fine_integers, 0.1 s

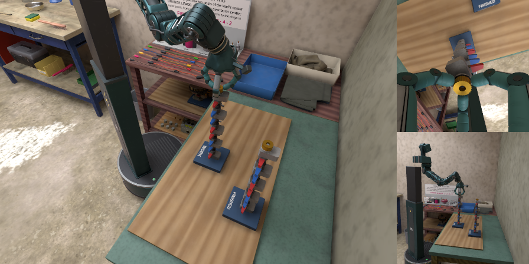R 102 -581 389, 0 1 -100, -96 29 0, 30, tips 0 -24 136, 20 12 136, -20 11 136. Base. Camera -300 -1049 842, 39 56 -73, 83 -56 2
10190,-58123,38939,-18735,25170,118,3012,0,-2422,13592,2008,1159,13626,-1963,1133,13583,0,0,0

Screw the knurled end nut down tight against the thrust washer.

10230,-58226,38987,-23025,21359,-17,3106,0,-2396,13569,2048,1167,13622,-1996,1137,13579,-2,0,-1
